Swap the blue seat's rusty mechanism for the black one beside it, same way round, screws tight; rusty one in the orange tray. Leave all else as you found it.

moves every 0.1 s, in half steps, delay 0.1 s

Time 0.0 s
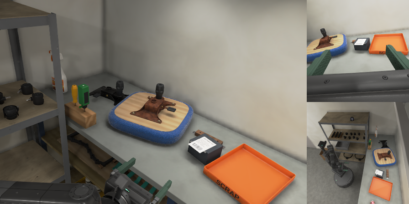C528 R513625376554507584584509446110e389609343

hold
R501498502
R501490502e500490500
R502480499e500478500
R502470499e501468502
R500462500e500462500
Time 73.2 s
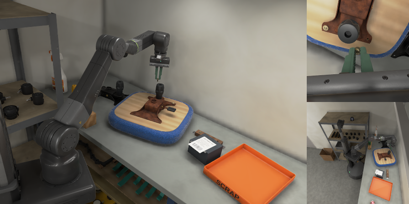C528 R523641582500600501400500506010e465579510

R571508429500530500500
R573524428500530500500
R571534429500530500500
R571540429499530498500
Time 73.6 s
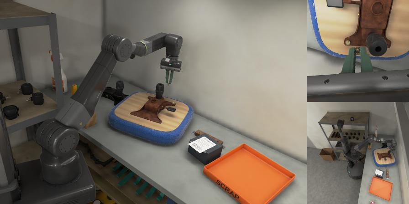C528 R539642568500600501404500528010e472578504

R571542432499528498500
R571542432500528500500
R570544431500530500500
R570544431500530500500
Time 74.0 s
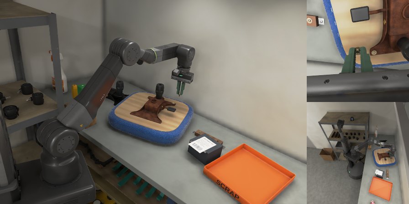C528 R555651553500600500412500548010e481580499

R571542432500528500500
R571542432500528500500
R570542431500528500500
R570542431499530498500
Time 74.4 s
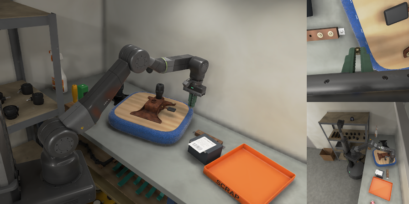C528 R571661539499600500425499566010e491585494

R571544432499530498500
R570542434502528499500
R566544436502528499500
R562542440500526500500
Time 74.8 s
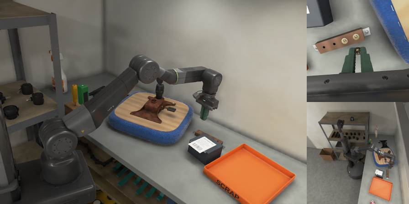C528 R586671524500600500442499581010e502594489

R547542453500520500500
R531536469499514498500
R514526483
R505516493
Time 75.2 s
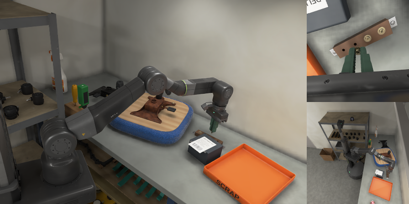C528 R597680514499600500455500589010e511604486

R499508498
hold
hold
hold
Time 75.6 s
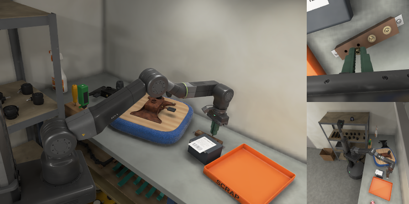C528 R598683513500600500456500590010e511605485

hold
hold
R497498500
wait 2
R497502500
R496510501
R497516500
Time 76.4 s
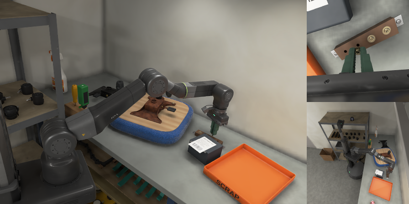C528 R598683513500600500456500590010e511605486

R497518500
R499514498
R497508500
hold
